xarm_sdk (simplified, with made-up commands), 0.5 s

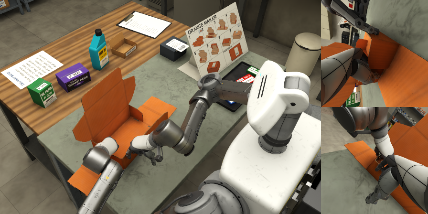R 470 67 69, 0 0 -100, 93 37 0, 61, tips 10 -2 134, 16 103 136, 7 47 80, -11 43 71. L 633 130 33, 58 4 -81, -7 100 0, 0, tips 17 -43 133, 25 -55 136, 5 -55 133, -11 -55 131. Base. Camera -33 510 1087, 46 -51 -73, -75 -66 -1
right.set_servo_cartesian([470.3, 66.9, 69.2, -179.9, 0.0, 111.6])
right.set_gripper_position(496)
right.move_thumb(10.0, -1.7, 133.9)
right.move_index(15.5, 102.8, 135.5)
right.move_middle(6.7, 47.2, 80.5)
right.move_ring(-10.5, 43.5, 71.2)
left.set_servo_cartesian([632.7, 129.8, 32.7, 179.7, 35.5, -176.1])
left.set_gripper_position(0)
left.move_thumb(17.3, -42.6, 133.3)
left.move_index(25.1, -55.3, 136.1)
left.move_middle(5.3, -55.0, 133.4)
left.move_ring(-11.2, -54.7, 130.5)
base.move(0.0, 0.0, 0.0)

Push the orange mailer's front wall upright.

right.set_servo_cartesian([471.4, 67.6, 69.3, -180.0, 0.1, 111.6])
right.set_gripper_position(511)
right.move_thumb(10.4, -1.0, 133.5)
right.move_index(15.9, 106.8, 135.3)
right.move_middle(6.7, 47.2, 80.6)
right.move_ring(-10.5, 43.5, 71.3)
left.set_servo_cartesian([628.5, 130.1, 25.0, 179.8, 47.0, -171.7])
left.move_thumb(23.2, -83.8, 109.5)
left.move_index(18.2, -28.3, 122.1)
left.move_middle(5.4, -44.9, 128.1)
left.move_ring(-11.0, -49.6, 128.2)
base.move(0.0, 0.1, 0.0)
